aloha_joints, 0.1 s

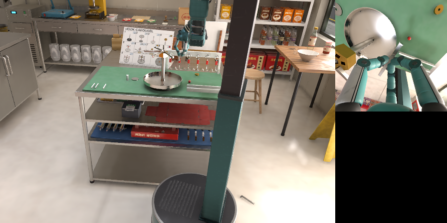R joints 78 34 74 46 -99 109, 267 -452 1027, 8 5 -100, -99 -8 -9, 3, tips 0 -15 152, 6 4 148, -6 4 148. Torso joints 835. Base. Camera -189 1199 1558, 27 -83 -49, -94 -33 4
[1.365, 0.590, 1.285, 0.795, -1.730, 1.900, 0.02, 0.000, -0.015, 0.152, 0.006, 0.004, 0.148, -0.006, 0.004, 0.148, 0.835, 0.000, 0.000, 0.000]

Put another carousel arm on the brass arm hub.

[1.301, 0.635, 1.354, 0.812, -1.675, 2.088, 0.00, 0.000, 0.000, 0.143, -0.006, -0.003, 0.140, 0.006, -0.004, 0.140, 0.835, 0.000, 0.000, 0.000]
